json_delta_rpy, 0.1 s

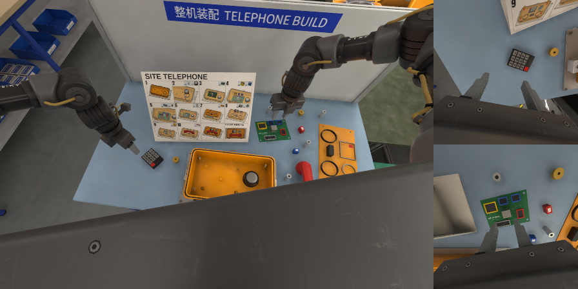R 516 -343 913, 0 0 -100, -7 -100 0, 34. L 471 262 930, 0 0 -100, -70 -72 0, 70. Base. Camera 114 -9 1558, 44 -8 -90, -17 -99 0

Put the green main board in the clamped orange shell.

{"right": {"position": {"x": -1.2, "y": -1.0, "z": -0.1}}, "left": {"position": {"x": 0.2, "y": -0.7, "z": -0.3}, "rotation": {"roll": -0.1, "pitch": 0.1, "yaw": 0.0}}, "base": {"forward": -0.3, "left": 0.0, "turn_left": -0.1}}
